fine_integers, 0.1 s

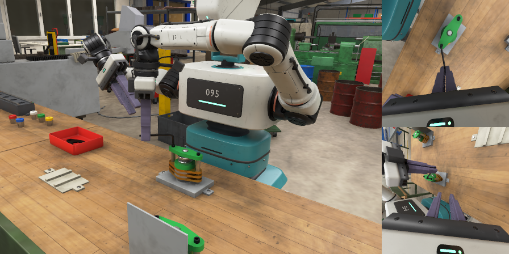R 280 -207 174, 0 71 -71, 0 -71 -71, 26. L 358 -72 133, 2 -1 -100, 74 67 1, 4. Base. Camera 893 496 418, -75 -58 -32, -62 79 2
28040,-20703,17417,-23570,15,10,2584,35837,-7198,13312,12575,28489,-65,397,0,0,0

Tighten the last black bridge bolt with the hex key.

28045,-20770,17427,-23573,4,21,2584,34804,-8084,13213,14440,27656,-267,0,-3,-3,-1
